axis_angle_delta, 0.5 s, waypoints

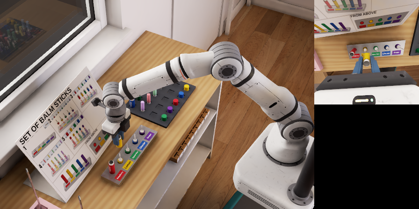R 529 416 942, -1 0 -100, 16 -99 0, 21. Camera -202 1101 2148, 44 -54 -72, -78 -63 0

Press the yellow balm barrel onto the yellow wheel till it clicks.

position: -0.4 0.7 -3.2; rotation: 0.86 -0.21 -0.46 0.5; gripper: 0.1
